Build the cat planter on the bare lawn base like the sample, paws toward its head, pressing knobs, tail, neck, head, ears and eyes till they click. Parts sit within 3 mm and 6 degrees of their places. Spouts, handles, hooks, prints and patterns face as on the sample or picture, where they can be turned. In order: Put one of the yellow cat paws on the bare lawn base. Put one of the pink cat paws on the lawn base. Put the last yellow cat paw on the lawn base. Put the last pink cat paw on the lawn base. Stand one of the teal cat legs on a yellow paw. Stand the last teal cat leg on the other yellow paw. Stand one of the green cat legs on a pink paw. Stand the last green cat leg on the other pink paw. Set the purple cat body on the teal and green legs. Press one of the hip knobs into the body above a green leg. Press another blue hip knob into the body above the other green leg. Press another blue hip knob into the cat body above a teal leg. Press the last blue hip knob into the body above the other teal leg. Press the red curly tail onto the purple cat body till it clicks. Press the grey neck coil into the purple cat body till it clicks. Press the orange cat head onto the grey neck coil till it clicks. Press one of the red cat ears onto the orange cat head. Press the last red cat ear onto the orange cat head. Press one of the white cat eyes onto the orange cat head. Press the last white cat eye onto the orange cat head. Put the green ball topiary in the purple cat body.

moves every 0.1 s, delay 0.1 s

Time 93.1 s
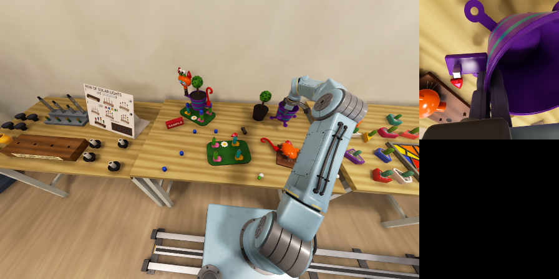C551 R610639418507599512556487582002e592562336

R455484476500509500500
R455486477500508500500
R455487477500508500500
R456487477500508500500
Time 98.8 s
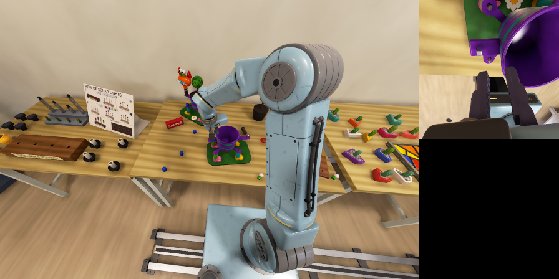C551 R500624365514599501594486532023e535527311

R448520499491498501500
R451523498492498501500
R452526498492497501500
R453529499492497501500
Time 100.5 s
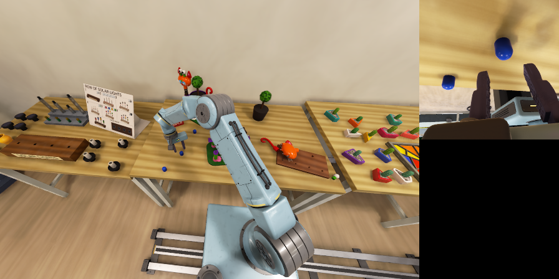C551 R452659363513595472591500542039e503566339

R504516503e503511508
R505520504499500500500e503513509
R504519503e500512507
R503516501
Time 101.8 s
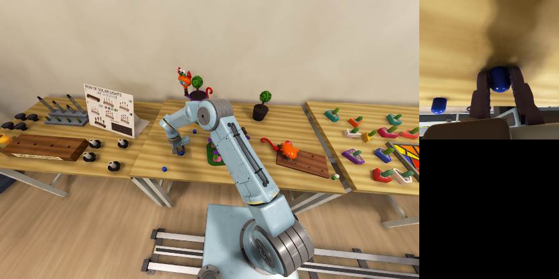C551 R455670365513595471591500542022e503573343

hold
hold
R500500500500500500490
hold
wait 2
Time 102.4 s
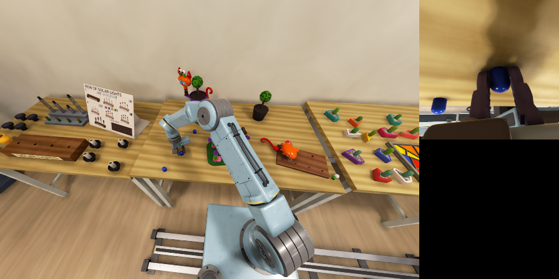C551 R455670365513595471591500542022e503573343

hold
R500489500
R501478501
R511468503500499500500
R522466506500497500500
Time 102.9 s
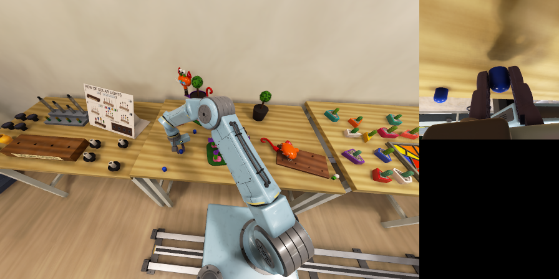C551 R455664365513595472591500542022e504570342

R535469509500496500500
R542474511500495500500
R546477512499495500500
R547477513499495499500
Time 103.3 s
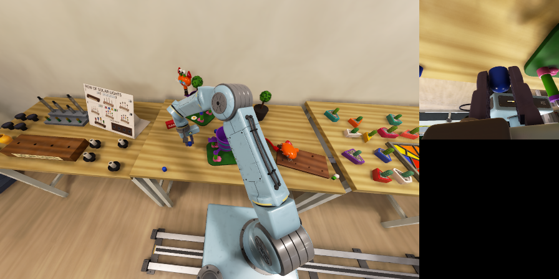C551 R471651369514595473588500548022e514559339

R546478513500495499500
R546478512500495499500
R545481512500495500500e529486496
R541487511499496500500
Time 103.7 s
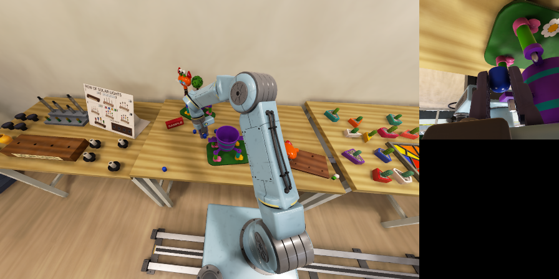C551 R491641375517595474584500554022e527550337

R529500508499498500500
R514510504
R505510502
hold
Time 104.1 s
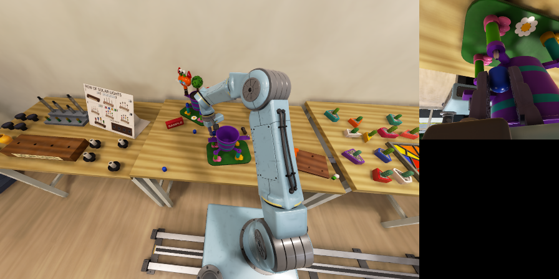C551 R502642378518595473582501557022e535548337

hold
hold
R499506501500500496500
R499512501499500493500
R499512501
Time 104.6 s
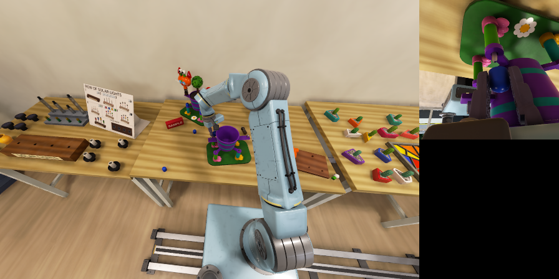C551 R502643379520594474582499557022e533549338

R500510500
R501508500
R500508500
R501508501
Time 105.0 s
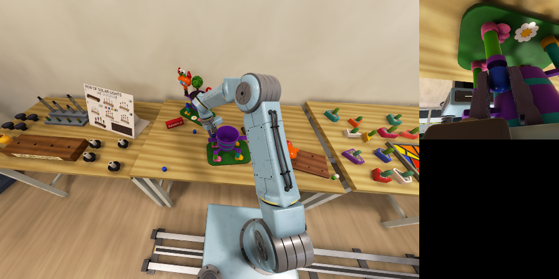C551 R502647378523593472582496557022e531552340

R500506501
R501507501
R501509501
R501509501
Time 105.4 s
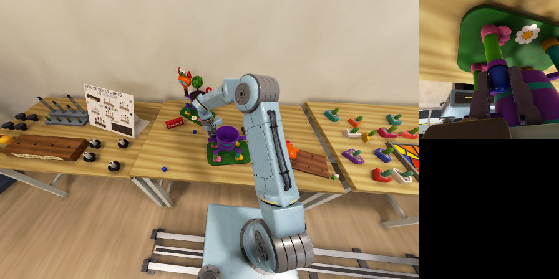C551 R502649379524593473582496556022e531553341

hold
hold
R501504502
R501500502500499500510
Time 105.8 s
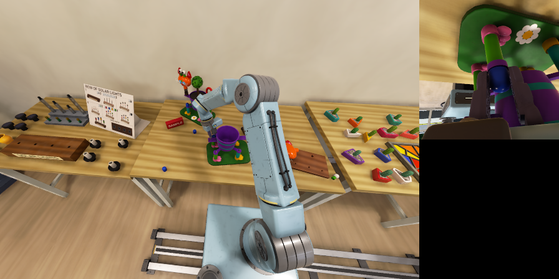C551 R502649379524593472583496556022e531553341

R500499502500499500506
hold
hold
hold
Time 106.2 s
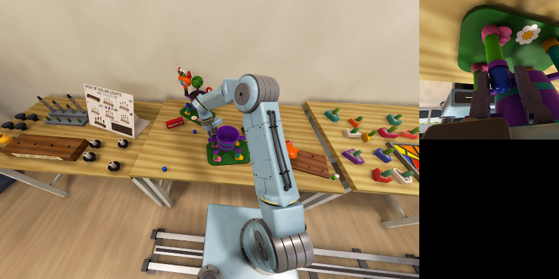C551 R501649378524593472582496557028e531553341

hold
R500500500
R499500500
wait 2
R500500499
hold
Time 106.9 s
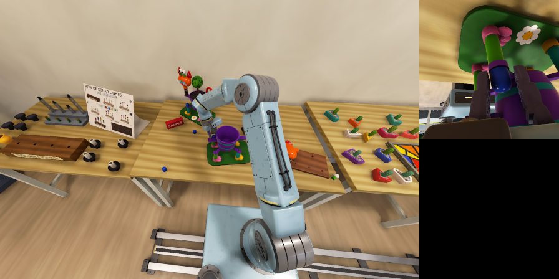C551 R501649378524593473582496557028e530553340

R500498500
R500489500
R499478499
R493466496500499500500
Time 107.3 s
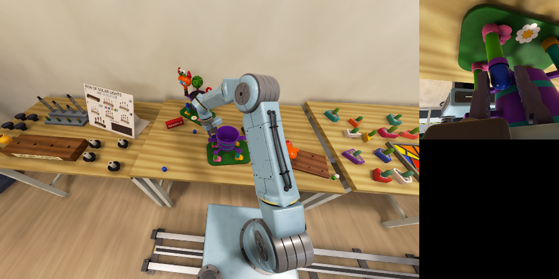C551 R501647378524593473582496557028e531552339

R486460491500498501511
R474464484500496501500
R465474478500495501500
R458484474500494501500
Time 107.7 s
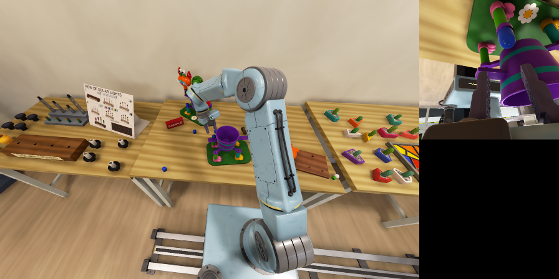C551 R495632374524594474580496559039e529544333

R457491472500494501500
R456496472500495501500e480500493
R456499473500495501500e480503495
R457502473500494501500
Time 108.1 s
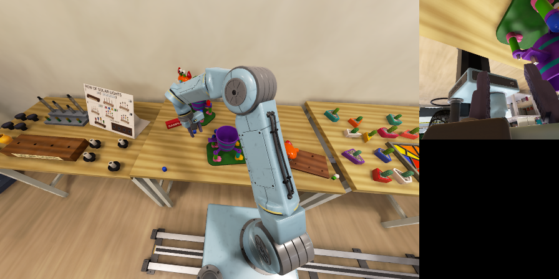C551 R474627361525594476574497567039e518543327

R456505472500494501500
R457509472500495501500
R457513473500495502500
R459519475500494502500
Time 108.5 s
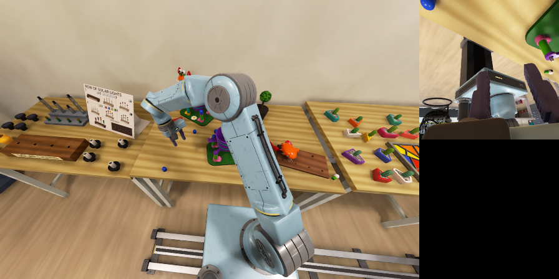C551 R458629350526594478569498572039e509545325

R463525476500494501500
R467532479500495501500
R472539483500495501500
R479542489500495501500
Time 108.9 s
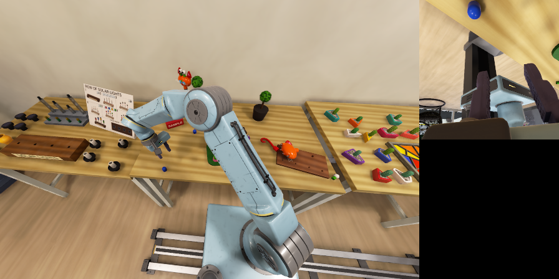C551 R441639339526595480563499578039e496553324

R486542492501496501500
R493534497501497501500
R498524500500499501500
R500512501
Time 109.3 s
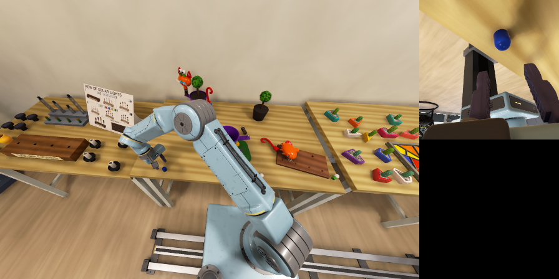C551 R435656336526595482558499582039e488564326

hold
R500500500
hold
R500502500
R501508502e501506505
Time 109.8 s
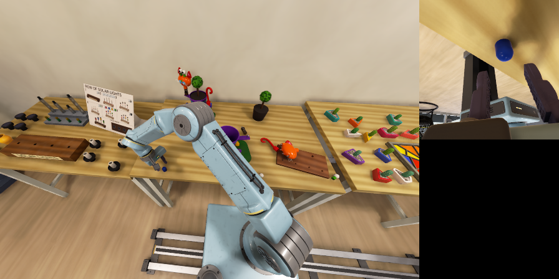C551 R435660336525595482558500582039e487566327

R503515505
R504519506
R503518504
R502516503
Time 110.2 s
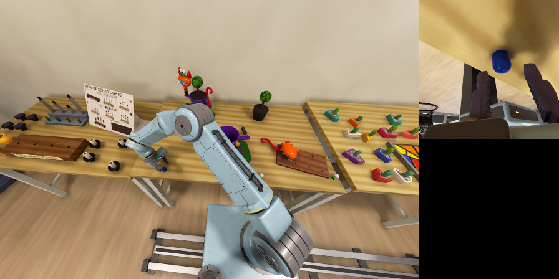C551 R435665337525595482558500582039e487569329

R502511503
hold
hold
R500500500500500500477
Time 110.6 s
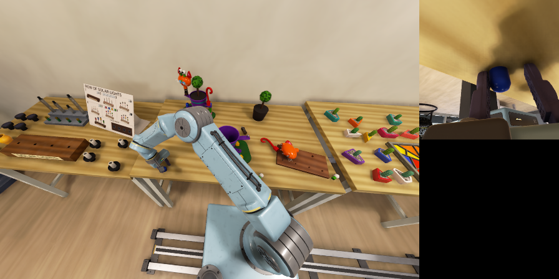C551 R436670338525595482558500582039e487572331

hold
hold
hold
hold
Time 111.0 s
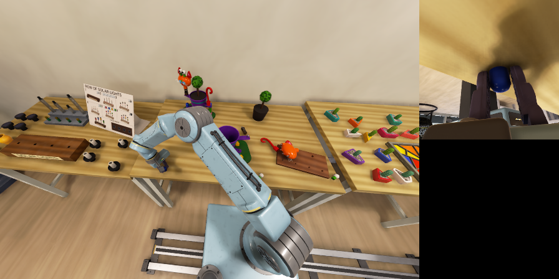C551 R436670338525595482558500582022e487572331

hold
hold
R500500500500500500490
hold
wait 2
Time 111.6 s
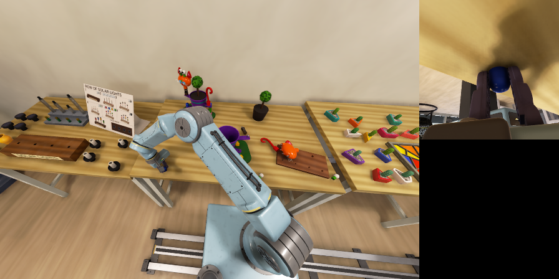C551 R436670338525595482558500582022e487572331

hold
R500489500
R502476500500499500500
R514469502500495500500
R527469506500490499500
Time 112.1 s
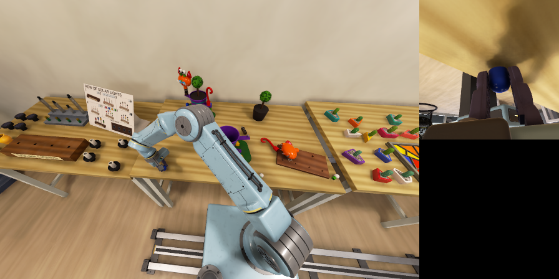C551 R437665338525595482557500582022e488569330

R538473509500485500500
R544480509500482500500
R548484510500481499500e534474501
R547485510500481499500
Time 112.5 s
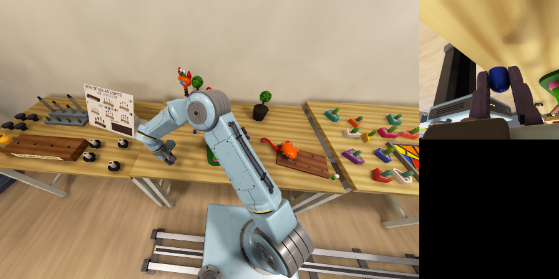C551 R452654342528595488539500592022e500555328

R547485510500481499500
R547484510500481499500
R546485510500481499500
R546485510499482500500
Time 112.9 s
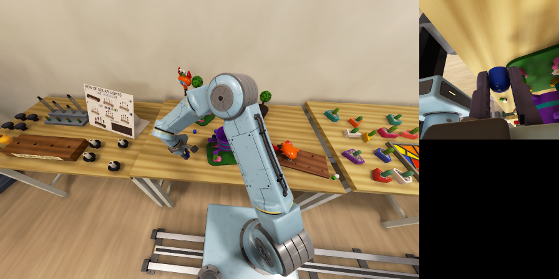C551 R472647346531595497511499599022e514544327

R547484510499482500500
R546485510500481499500
R545489509500482499500
R543493509500484500500
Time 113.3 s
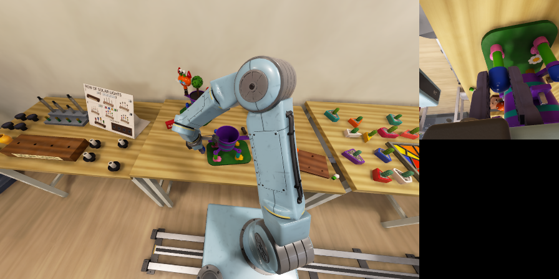C551 R493640351531595506482500598022e529534321

R532502507500490500500
R517510503500496500500
R507510501
hold
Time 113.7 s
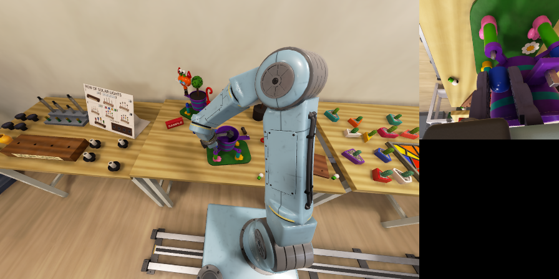C551 R506641354530595510467500594022e537531318

R500500500
hold
R500500500501500500500
R500500499506500503500
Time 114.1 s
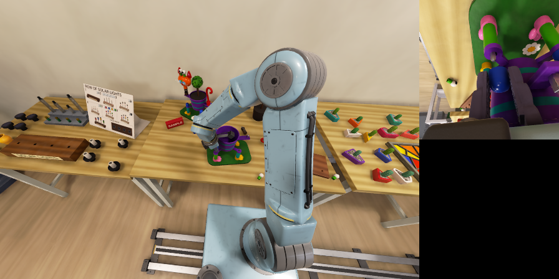C551 R507642354530595511467500594022e536531319

R499500498510500506500
R499499497507500505500
hold
hold
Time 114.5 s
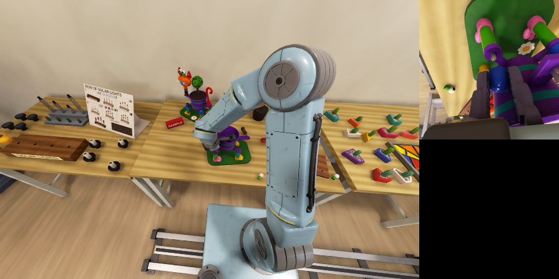C551 R507642353524595520467489594022e537529315

R501506500496500499500
R502512499492500498500
R501513500493500499500
R500509500
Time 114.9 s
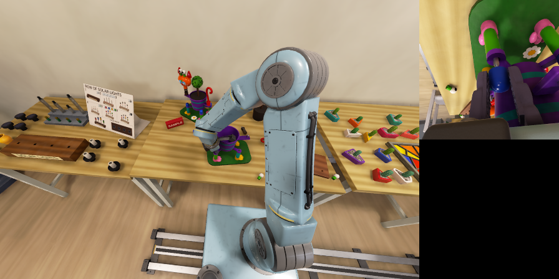C551 R507645353526596513467496594022e537531318

R500507500500500500500e500505507
R500507500e500505506
R500506500
R501506499
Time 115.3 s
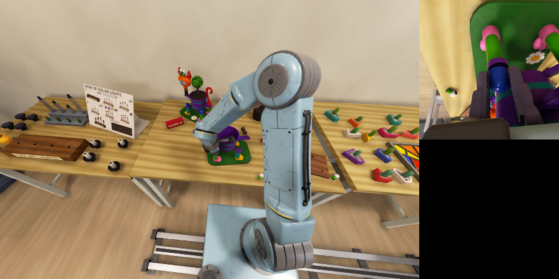C551 R507648353525596512467497594022e537533322

R501506500
R501507500
R501508500
hold
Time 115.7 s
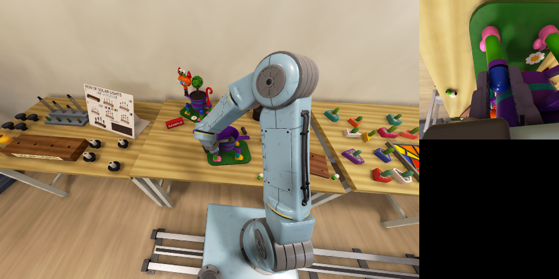C551 R507649353526596513467496594022e536534322

hold
R502509500
R502510500
hold
